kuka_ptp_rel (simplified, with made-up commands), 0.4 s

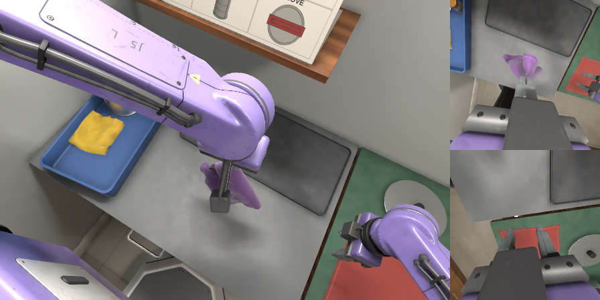R joints 98 67 63 111 -68 -79 -30, 455 -288 152, -1 8 -100, 100 9 0, 46. L joints 154 4 50 112 -24 -62 98, 408 2 352, 20 4 -98, 19 -98 0, 2. Torso joints 833. Base. Camera 219 -79 798, 40 22 -89, 55 -84 4

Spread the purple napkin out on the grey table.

L: GRIP(0.0)
